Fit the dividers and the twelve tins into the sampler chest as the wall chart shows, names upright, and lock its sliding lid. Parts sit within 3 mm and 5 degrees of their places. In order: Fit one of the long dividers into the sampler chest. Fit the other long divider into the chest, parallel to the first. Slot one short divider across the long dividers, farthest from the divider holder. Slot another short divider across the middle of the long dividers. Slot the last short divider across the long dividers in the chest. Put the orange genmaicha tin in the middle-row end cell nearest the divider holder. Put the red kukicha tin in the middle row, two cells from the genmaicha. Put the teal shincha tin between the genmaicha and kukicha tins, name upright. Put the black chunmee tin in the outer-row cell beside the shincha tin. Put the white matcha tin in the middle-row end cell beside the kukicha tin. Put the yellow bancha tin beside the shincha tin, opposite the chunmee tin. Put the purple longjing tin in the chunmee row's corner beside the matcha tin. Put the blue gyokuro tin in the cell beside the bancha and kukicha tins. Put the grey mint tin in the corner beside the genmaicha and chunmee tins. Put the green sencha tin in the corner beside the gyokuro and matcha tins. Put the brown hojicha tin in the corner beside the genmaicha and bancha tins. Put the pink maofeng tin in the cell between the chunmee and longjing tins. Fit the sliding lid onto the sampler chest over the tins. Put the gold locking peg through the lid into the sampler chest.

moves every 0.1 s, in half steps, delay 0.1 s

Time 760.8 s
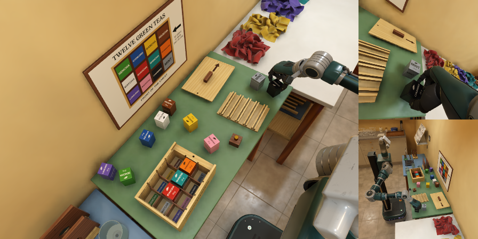C558 R582708416499600502447498585029t515516625i515578626m507543574r490540566l478539559e655661337

Rt500504500i500493500
Rt500503500i500495499
Rt500508499i501492498m500500498r500501498l500501499
R500500497t500512498i501488497m500500497r500500497l501500497
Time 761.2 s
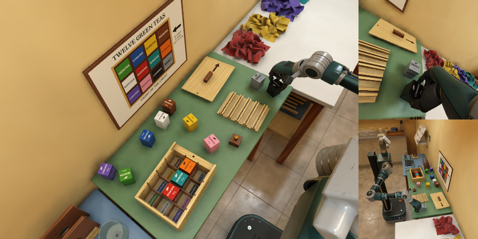C558 R582708416499600502447498585026t515517625i515573626m507543574r490540566l478539559e655661337

Rt500513497m500500497r500500497l501501497
Rt501514497i501487497m500500497r500500497
R496494496m500500497r500500497l501501498
R491482492500502500500t501513498m500500497r500500497l500500498
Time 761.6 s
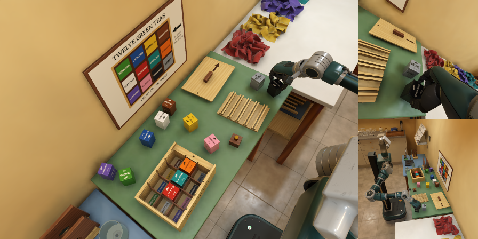C558 R582708416499600502447498585024t515518624i515572625m507543570r490540562l479540556e655661336

R475456480500508500500m500500497r500500497l500500498
R453422463500514500500e490496520
R424400441500520500500m500500497r500501497l500501498e481490539
R402398421500526500500e467478564
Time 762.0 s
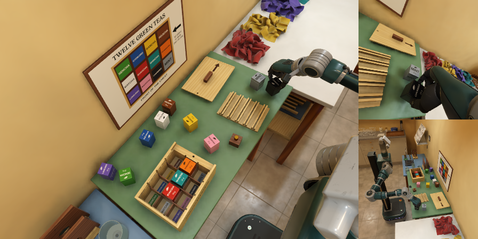C558 R577700412499600502451498587024t515518624i515572625m507544567r490540559l479540554e654660338

R387422407497532500500e450460589
R381454402497534500500m500501498r499501499l500501498e430442606
R381480399499536499500e405430619
R382494395499536499500
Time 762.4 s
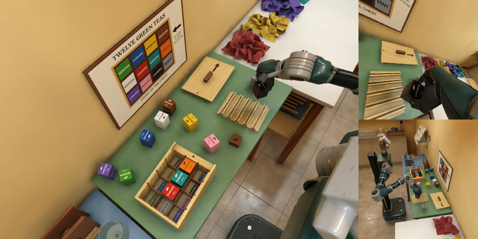C558 R557684395499600502470498595025t515518624i515572625m507544564r490541557l478541552e645653354

R389498393500536500500r500502499
R395500390499534499500
R400500387497534500500e293410570
R403500384497534500500e281420541
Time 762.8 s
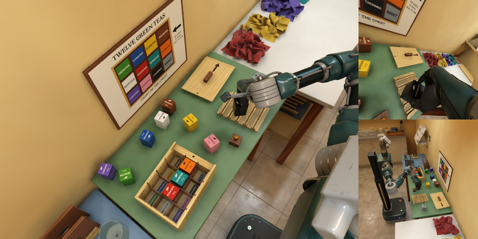C558 R535684375500600502494498600025t515518624i515572625m507545563r490543556l478542551e614635377

R405500381497536500500e277426507
R409500373497534500500e281412469
R412498370497534500500e296396431
R416496369499536499500e316392397
